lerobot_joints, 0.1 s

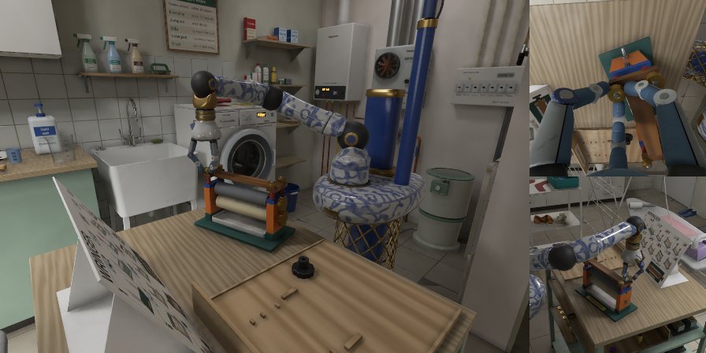R joints 67 67 91 79 -68 96 -131, 534 -231 197, 0 -1 -100, -81 59 0, 22, tips 0 -21 147, 16 9 147, -15 10 147. Torso joints 569. Base. Camera 1005 517 444, -66 -69 -30, -72 69 1
{"j1.pos": 67.0, "j2.pos": 66.8, "j3.pos": 91.4, "j4.pos": 78.9, "j5.pos": -67.8, "j6.pos": 95.8, "j7.pos": -130.7, "grip.pos": 16, "thumb_x.pos": 0.0, "thumb_y.pos": -20.7, "thumb_z.pos": 146.5, "index_x.pos": 16.2, "index_y.pos": 9.1, "index_z.pos": 146.9, "middle_x.pos": -14.6, "middle_y.pos": 10.3, "middle_z.pos": 147.4, "t1.pos": 569.0, "forward.pos": 0.0, "left.pos": 0.0, "turn_left.pos": 0.0}

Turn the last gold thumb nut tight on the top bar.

{"j1.pos": 66.6, "j2.pos": 63.9, "j3.pos": 87.8, "j4.pos": 78.3, "j5.pos": -64.3, "j6.pos": 93.5, "j7.pos": -102.6, "grip.pos": 3, "thumb_x.pos": 0.0, "thumb_y.pos": -8.7, "thumb_z.pos": 142.5, "index_x.pos": 4.2, "index_y.pos": 2.1, "index_z.pos": 140.9, "middle_x.pos": -3.6, "middle_y.pos": 2.3, "middle_z.pos": 140.4, "t1.pos": 568.0, "forward.pos": 0.0, "left.pos": 0.1, "turn_left.pos": 0.0}
